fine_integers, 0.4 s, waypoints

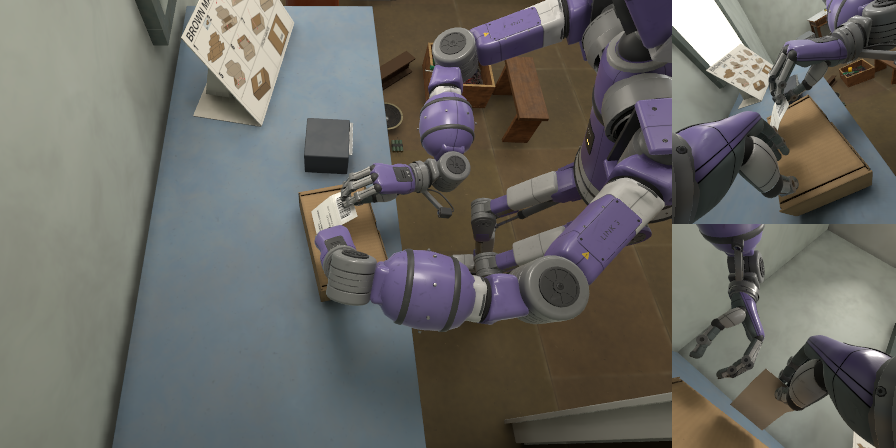R 568 209 172, 82 21 -53, 48 25 84, 0, tips 15 41 123, 21 53 125, 4 51 125, -12 47 120. L 572 326 138, -7 -2 -100, -38 93 1, 34, tips 15 -23 124, 21 -71 125, 4 -71 125, -12 -72 122. Base. Camera 587 664 948, 0 -46 -89, -100 -8 4
56751,20931,17227,12918,19004,9604,0,1540,4111,12312,2088,5251,12459,433,5125,12493,-1239,4669,12036,57172,32552,13802,5895,-30125,118,3351,1522,-2265,12441,2070,-7119,12521,405,-7113,12523,-1242,-7205,12176,0,0,0

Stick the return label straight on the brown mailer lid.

56715,20873,16900,12774,19048,9459,5,1622,5065,11952,2066,4459,12159,464,4745,12284,-1240,4669,12032,57322,32321,13748,5907,-30129,133,3302,1515,-2352,12394,2068,-7095,12544,416,-7113,12477,-1244,-7201,12179,-1,3,1
